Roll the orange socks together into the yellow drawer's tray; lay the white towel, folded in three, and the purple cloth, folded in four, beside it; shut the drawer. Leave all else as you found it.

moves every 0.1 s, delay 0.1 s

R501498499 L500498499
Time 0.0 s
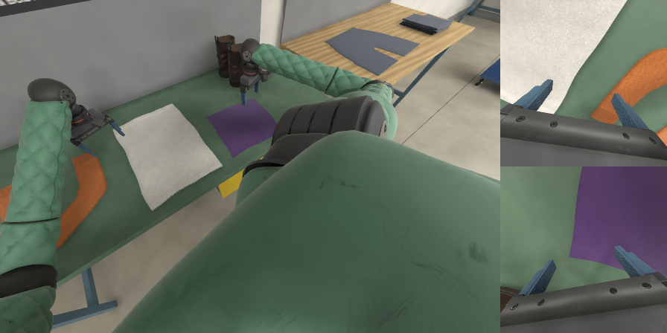C559 R497644439500600500446500416110e608599379 L357634354500600500447500415110e360626237 E442558

R500496498 L501496499
R500491498e497489505 L501491499e501491504
R500483499e497481504 L501484498e502484504
R501476499e497475504 L500477498e502477504
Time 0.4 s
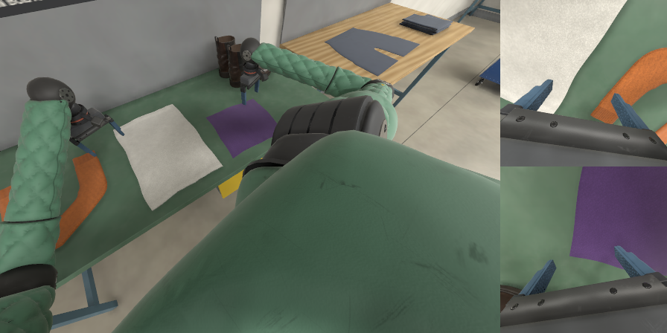C559 R497643439500600500446500416110e608600378 L357633354500600500447500415110e360626237 E442558

R501472498e497474505 L501472498e501475505
R501472498e496475505 L500472499e500475506
R500475499e496476505 L500475499e501477506
R500478499e496476505 L500478499e502478505
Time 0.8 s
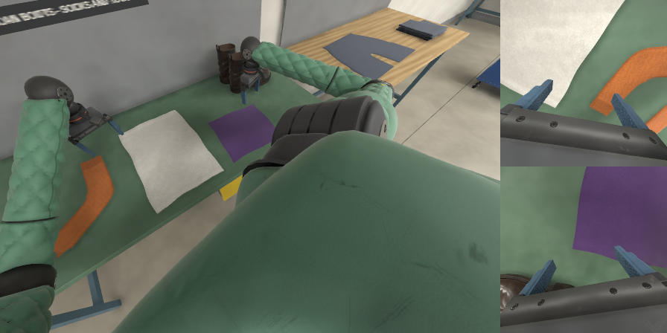C559 R497642439500600500446500416110e608600379 L357632354500600500447500415110e360626237 E442558

R500477499e497475505 L501478499e502477504
R500476498e497475505 L501477498e501477504
R500477498e497475505 L501477498e501477505
R501479498e497475505 L500478499e502478505
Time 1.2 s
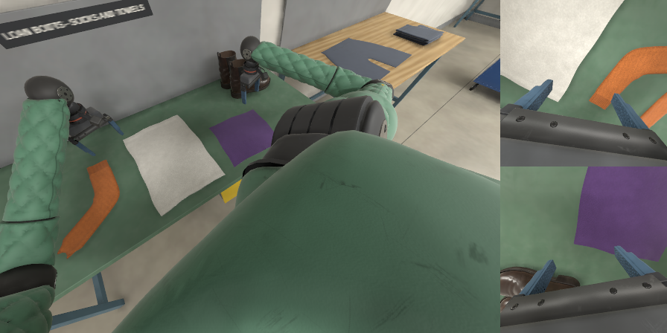C559 R497642439500600500446500416110e608600378 L357632354500600500447500415110e360626237 E442558

R501478499e497476504 L500479499e502478505
R500478499e496476505 L500478498e501477505
R500479499e496475505 L501479498e501477504
R500486498e497478504 L501486499e502481503
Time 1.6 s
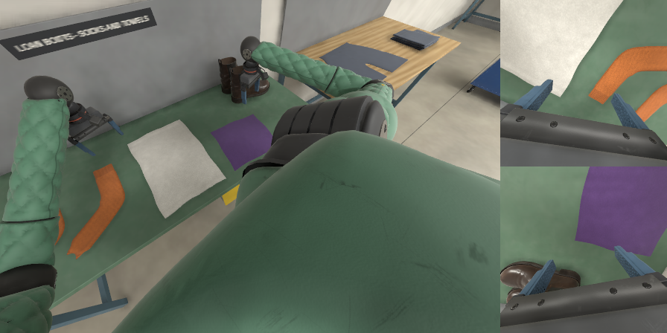C559 R497642439500600500446500416110e608600378 L357632354500600500447500415110e360626237 E442558

R501493498
hold
hold
hold
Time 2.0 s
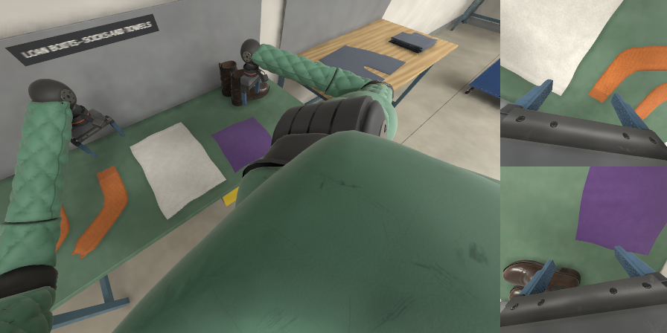C559 R497644439500600500446500416110e608599378 L357634354500600500447500415110e360626237 E442558

R500497498
B500501499
B501506494
B504516485
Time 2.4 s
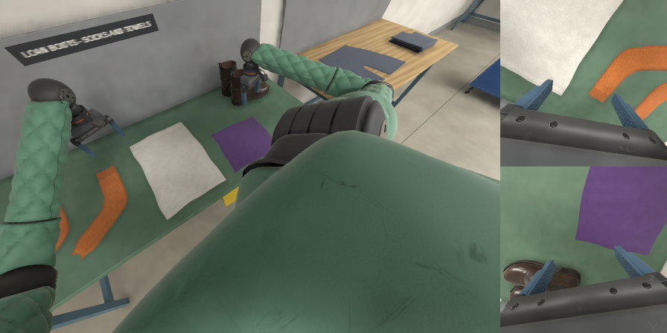C559 R497644438500600500446500416110e608599378 L357634354500600500447500415110e360626236 E442558

B507527474
B510537464
B513546455
B515554447
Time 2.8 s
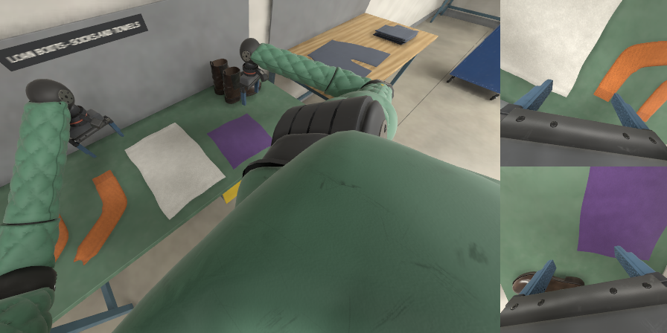C559 R496644437500600500446500416110e606599381 L357633353500600500447500415110e360626234 E442558

B517560442
B519565436
B519567435
L500499499 B519567435
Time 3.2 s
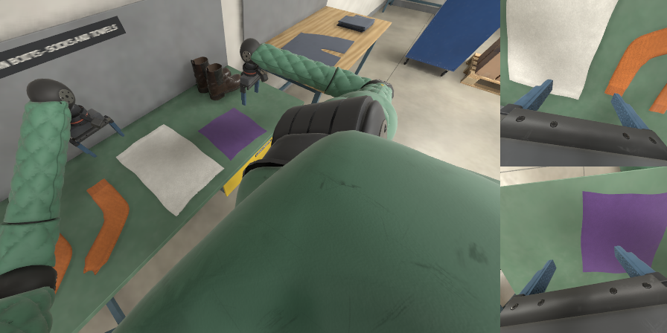C559 R497644438500600500446500416110e606599384 L357633354500600500447500415110e362626235 E442558

B519564438
B518562439
B515555447
B513548454
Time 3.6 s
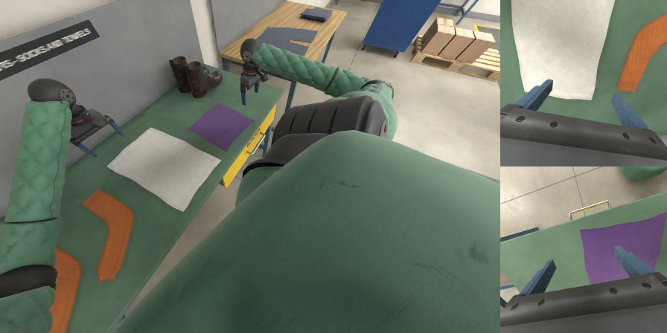C559 R497644439500600500446500416110e608599383 L357634354500600500447500415110e362626237 E442558

B511540461
B508529471
B505518482
hold
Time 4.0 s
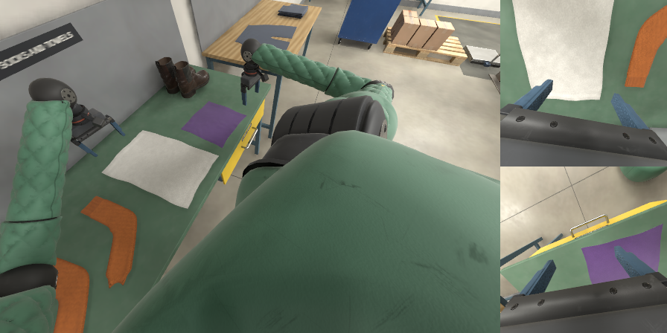C559 R498644440500600500446500416110e609600381 L358634355500600500447500415110e362626238 E442558

hold
hold
hold
hold
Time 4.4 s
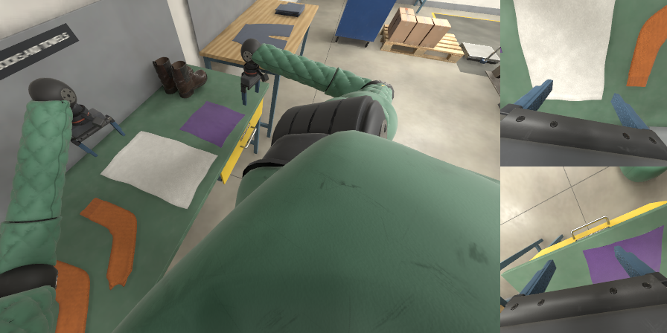C559 R498644439500600500446500416110e608599378 L358633354500600499447499415110e360626236 E442558

hold
hold
hold
hold
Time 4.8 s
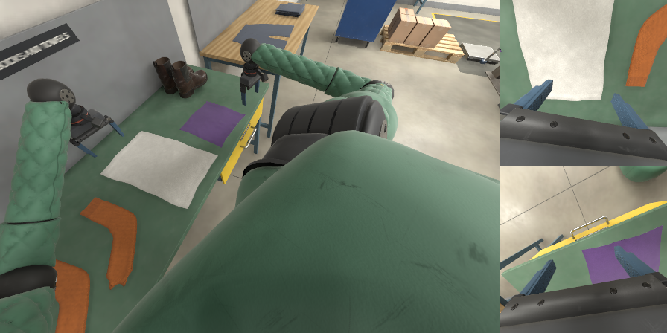C559 R497644439500600500446500416110e608599378 L357634354500600500447500415110e360626236 E442558

E503500
E520498
E550496
E585492
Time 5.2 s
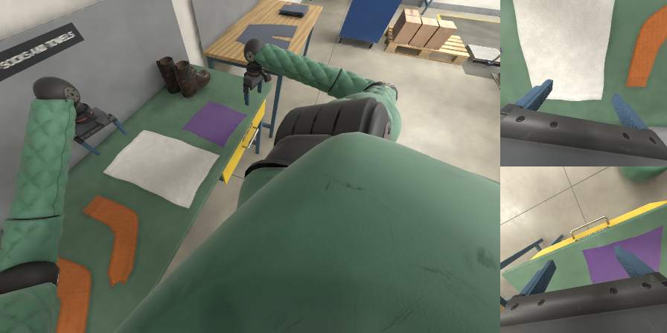C559 R505644438500600500443500418110e613599374 L362633359500600500444500417110e360626241 E444558

E615490
E631488
E632488
E618489
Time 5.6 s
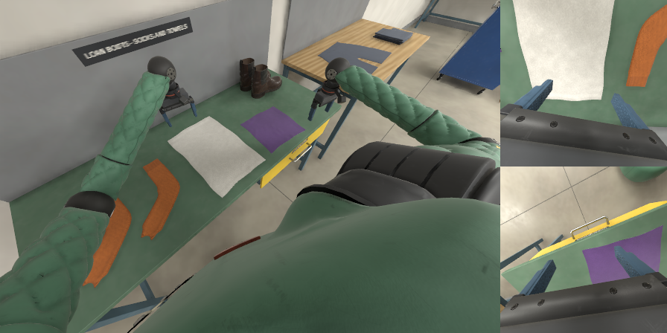C557 R595644412500600500413500451110e664600306 L432634404500600500413500451110e378627299 E470556

E588492
hold
hold
hold
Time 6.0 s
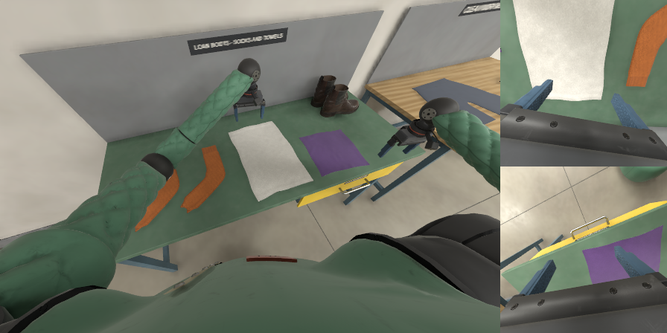C555 R652645364500600500401500486110e679601240 L497635415500600500401500485110e409627336 E491554

hold
hold
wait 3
R498498500500500499500
R497499502501499498500
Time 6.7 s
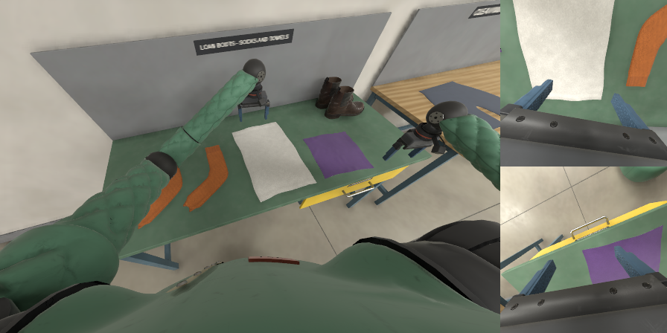C555 R654645361500600500401500487110e679601237 L499635414500600500401500487110e411627337 E492554

R495501505502499497500
R493503508502498495500
R492504510502498493500e504489518
R490504512503497492500
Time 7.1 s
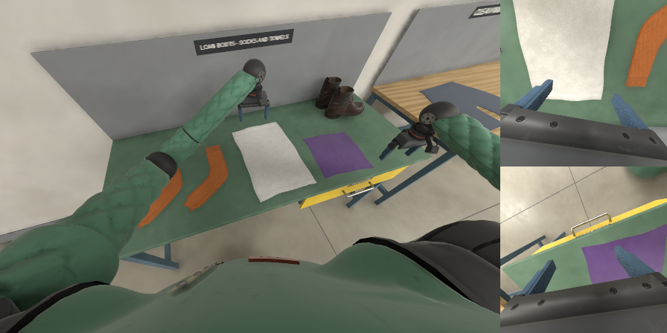C555 R652647365506600502401506485110e680598240 L499635415500600500401500487110e411627337 E492554

R489505514505496491500
R488505516506495490500
R488506516506495490500
R487506516507494489500e504479526
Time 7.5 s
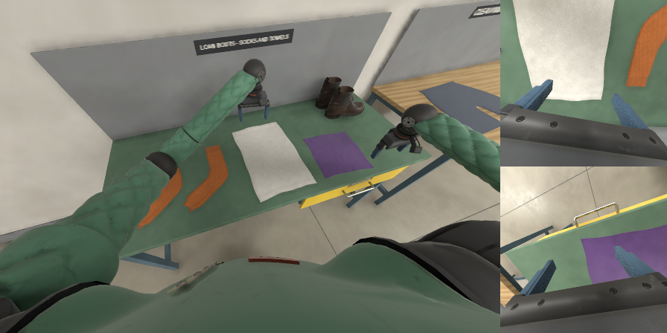C555 R648650371519598509404521480110e681593246 L499635414500600500401500487110e411627337 E492554

R487505516508493488500e504478525
R488505515509491487500e504474525
R489504512509490488500e504471523
R489503510509489488500e503470523
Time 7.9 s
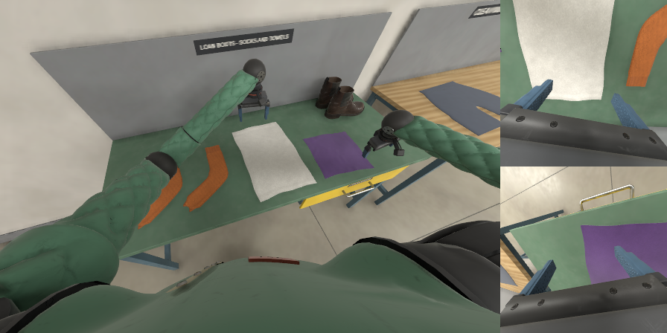C555 R643653378534591522412539473110e683584255 L499635414500600500401500487110e411627337 E492554

R490502508509488488500e503467522
R492501505509487488500e502466520
R494501501509486489500e501471514
R495501498509486491500e499477510
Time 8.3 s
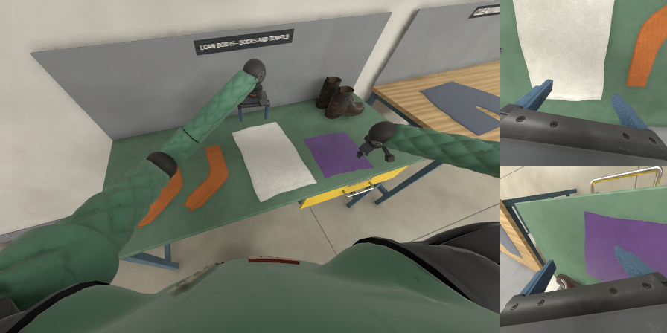C555 R640655382544580540426558465110e685567264 L499635414500600500401500487110e411627337 E492554

R496502493507486492500
R498500489506485492500e500478502 Le505498502
R500502483505485493500e499477500
R501501481504486494500e500475498
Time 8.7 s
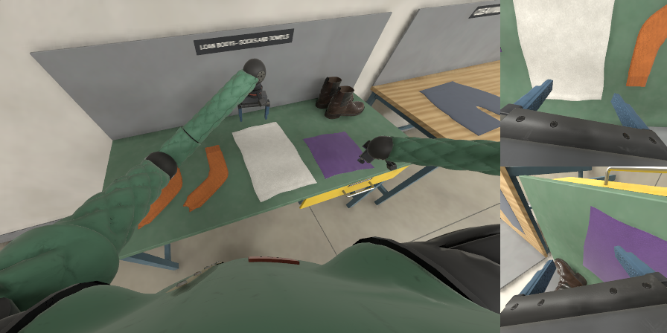C555 R639656380543570556442570458110e685551268 L500635414500600500401500487110e411627337 E492554

R502502476502486495500e499474497
R504501474501487496500e499475494
R506500471500487496500e498474493
R507501468499488497500e498475491
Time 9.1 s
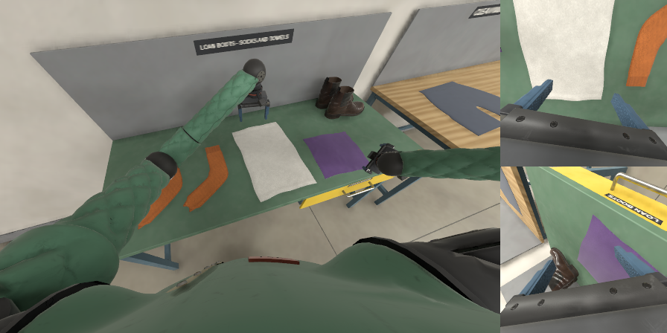C555 R640657370536566566456575450110e684537267 L500635414500600500401500487110e411627337 E492554

R507501466499490498500e498475491
R507500468498491499500e497478492
R507500467497492499500e497480491
R507499468497493499500e497483490
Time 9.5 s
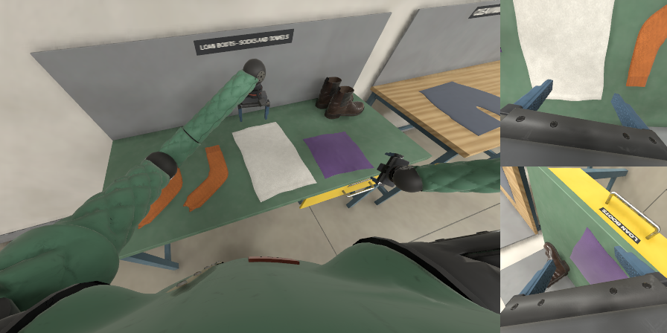C555 R643658357528566570466575443110e683524263 L499635414500600500401500487110e411627337 E492554

R506499470497494499500e498485490
R505499473497495500500e498488492
R505499477498496500500e498490495
R504498481498497500500e498495495
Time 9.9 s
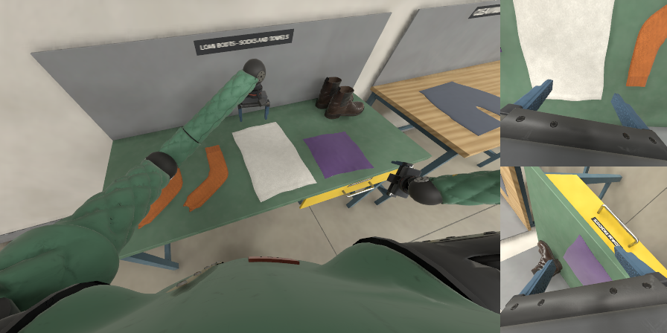C555 R646658346522569569472572437110e681515258 L499635415500600500401500487110e411627337 E492554

R502498486498498500500
R501498490
R500499494
hold
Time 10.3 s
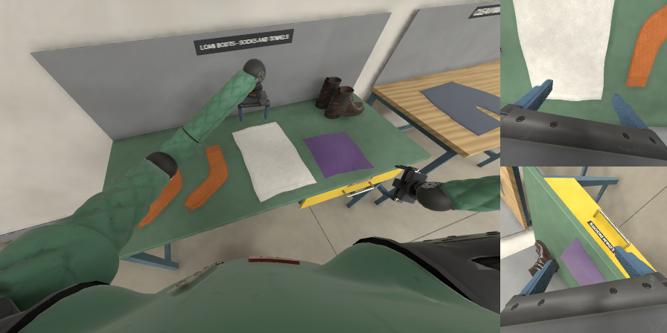C555 R647658341520570568473571435110e680511256 L499635415500600500401500487110e411627337 E492554

hold
R499498499
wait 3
R499497498
R498497497
hold
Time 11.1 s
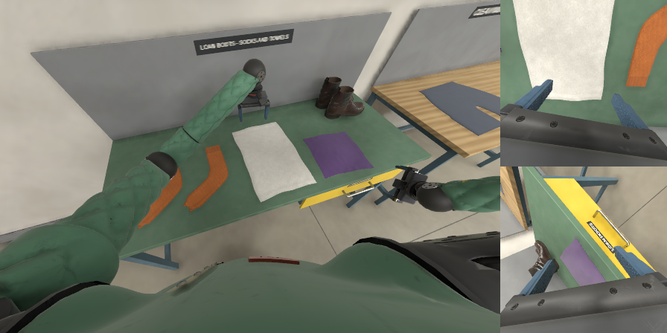C555 R647658341521570568473571435110e680511256 L499635415500600500401500487110e411627337 E492554

hold
R500498499
R500498499500499500460 L498499498500500500460
R500512501502496498460 L483497487500506500460e483497498
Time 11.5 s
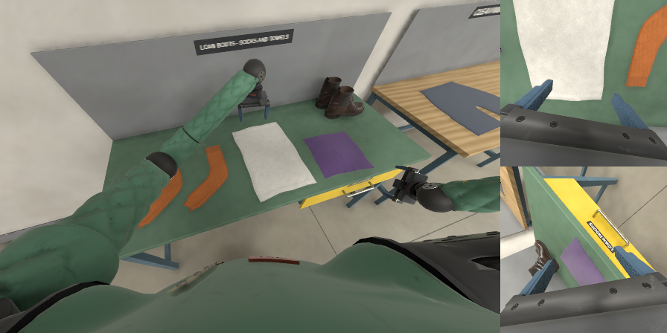C555 R646658340520570568473571435110e680511256 L499635415500600500401500487110e411627337 E492554

R501531502504493495460 L463495471500514500460e455497491
R501544503506490494460 L447494461500519500460e438496484
R501544504506489493465 L445495458500521500472e439497480
R502545504506489493500 L445494458500521500500e441496476
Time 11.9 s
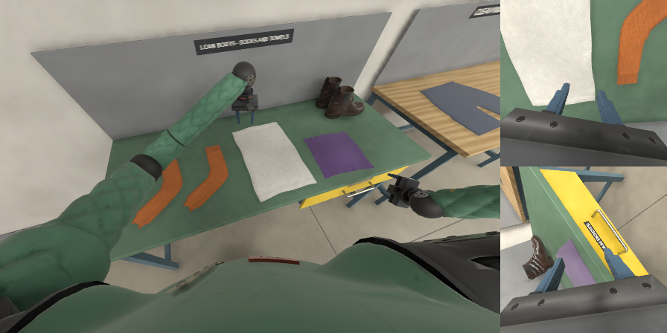C555 R647669342518566573483575436066e683523258 L487634405500600500400500503041e395627333 E492554

R502546503506489493500 L447495458499521500500e445497474
R502546504506489494500 L446494459499521500500e446495471
R502546504506489494500 L446495459499520500500e447494468
R502545504506490493500 L446495458499520500500
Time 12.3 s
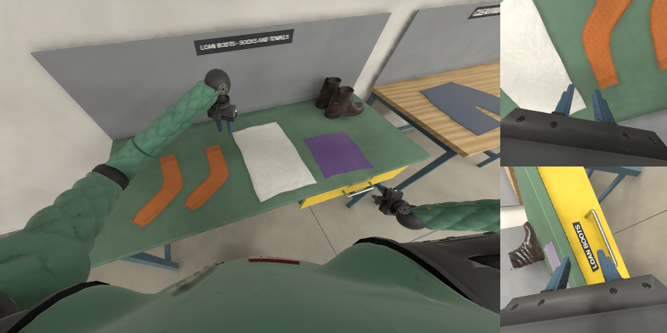C555 R648689344511558581501581442050e687545261 L465632389500600501406499533034e369626322 E492554

R501545503506490493500 L445495457499521500500
R500531502505492495500 L445494458499521500500
R500513500 L445494458499521500500
L445494458499521500500
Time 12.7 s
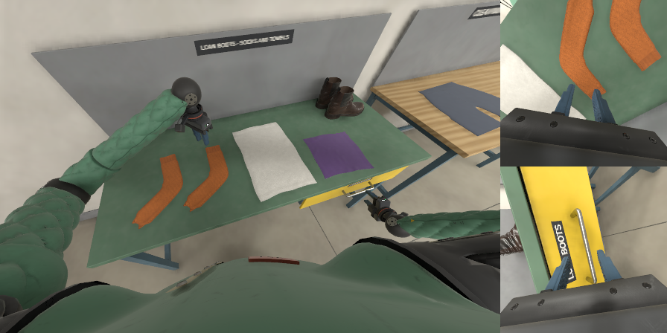C555 R649707346503550586516585450050e686565263 L443630372500600500420500559034e346621305 E492554

L444495458500521500500
L445495458500521500500
L447495458499520500500
L446494458499521500500
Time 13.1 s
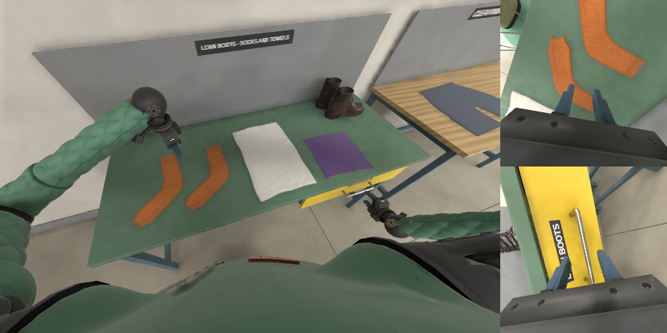C554 R650708346503550587516585450050e687565263 L421629356500600501441499581034e325612283 E492554

L446494458500521500500
L448495460500520500500
L450495461500519500500
L451495462499519500500
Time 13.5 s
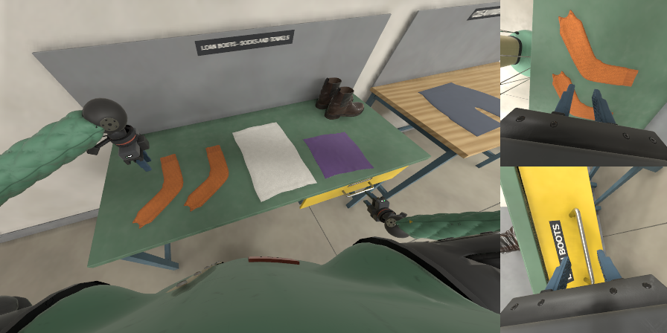C554 R650708347503550587516585450050e687566264 L400627339500600501467499595034e307594256 E492554

L455495465499517500500
L459496469500515500500
L475497481500509500500
L490498492500504500500
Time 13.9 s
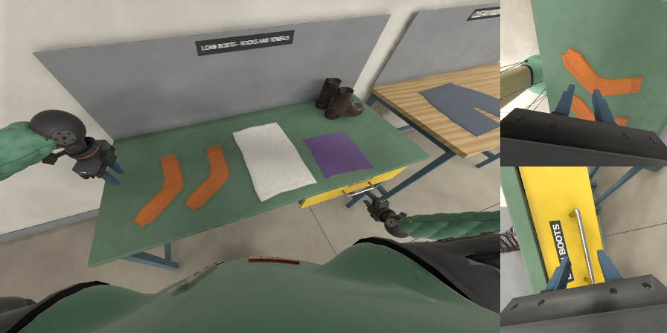C554 R650708347503550587516585450050e687566264 L381625326500600500492500600034e299569230 E492554

L499500499
hold
hold
hold
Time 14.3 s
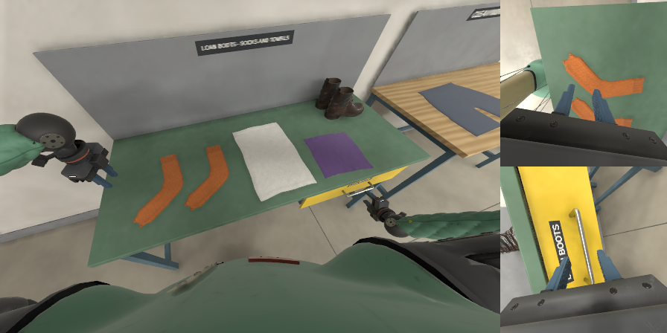C554 R650708347503550587516585450050e687566264 L378625324500600500496500600034e298565226 E492554

L499498497
L499498497
hold
hold
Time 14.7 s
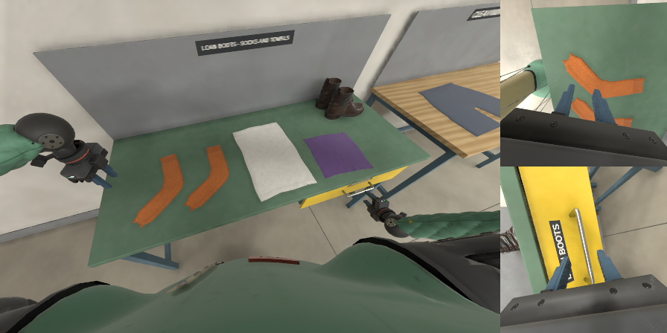C554 R650708347503550587516585450050e687566264 L378625323500600500496500600034e298564226 E492554

R500506511
R500513522500499500500
R500516525 L499499498
R501514522
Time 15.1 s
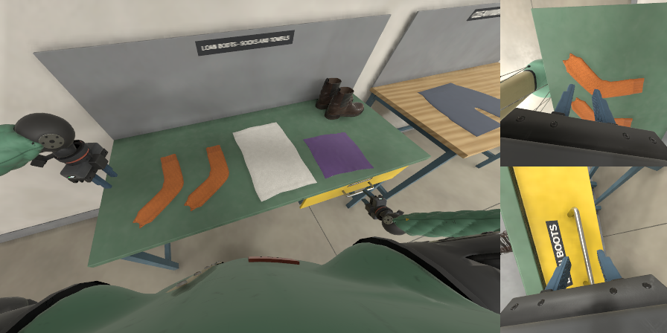C554 R650711352503550587516585450050e687570265 L378625323500600500495500600034e299564226 E492554

R500510517
R500506513
R499502508
R500500502
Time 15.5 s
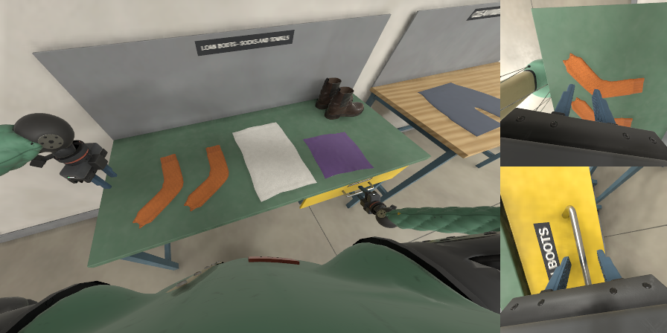C554 R650716359502550587517585450050e685577266 L378625323500600500496500600034e298564225 E492554

hold
hold
R499498499500500500460
R499498499500500500460
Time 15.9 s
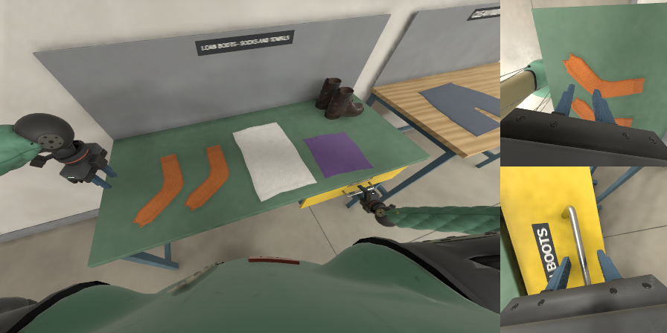C554 R651717360503550587517585450050e685578266 L378625323500600500495500600034e298564225 E492554

R500498500500500500460
R500498500500499500478
hold
hold
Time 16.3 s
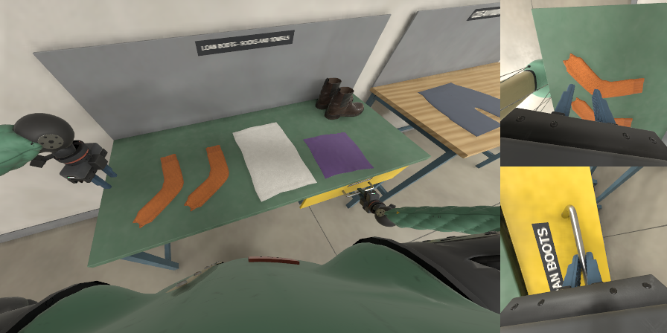C554 R650716360502550586517585450012e685577266 L378625323500600500495500600034e298564225 E492554

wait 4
R501499497
R504499487
R509499474
R514499459500500499500
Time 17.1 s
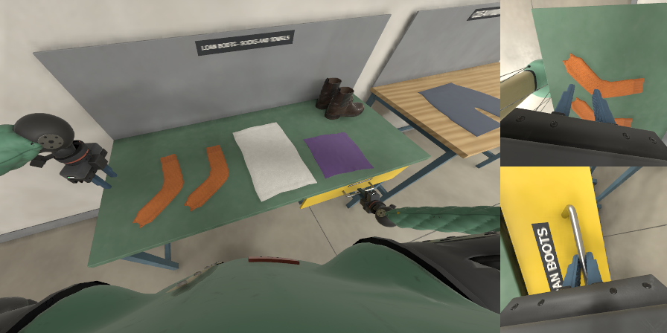C554 R651716359502550587516585450012e685577266 L378625323500600500495500600034e298564225 E492554

R517499451
R519499447 L499499498
R519499446
R520499446
